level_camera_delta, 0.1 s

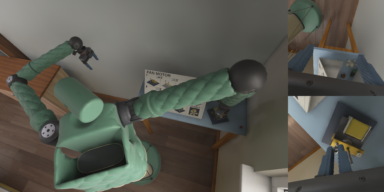R 385 1179 446, 0 100 0, 67 0 75, 10. L -542 913 825, 19 98 -7, 36 0 93, 90. Base. Camera 1296, -13 87 48, 99 15 0

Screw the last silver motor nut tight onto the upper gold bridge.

R500500500500447500497 L501500500500500500500 B500500500
